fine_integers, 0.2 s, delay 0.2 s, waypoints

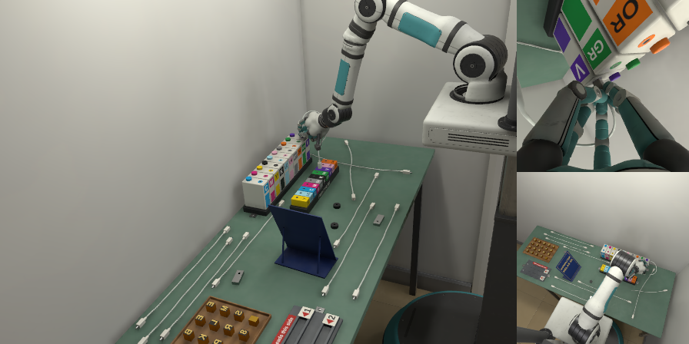R 703 -179 953, 75 -36 -55, 51 -21 83, 1, tips 0 -3 140, 12 -3 152, 7 8 145, -8 8 145, -12 -3 152. Base. Camera -80 1467 1775, 46 -75 -48, -87 -48 -10
70327,-17898,95319,18631,12131,6237,61,0,-307,13961,1188,-256,15175,745,783,14523,-800,760,14546,-1189,-283,15190,0,0,0

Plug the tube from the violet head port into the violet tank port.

70423,-18074,95119,18741,12229,6155,2668,0,-1818,14648,1990,-708,14519,1240,1776,14723,-1299,1909,14705,-1902,-641,14562,16,-5,1
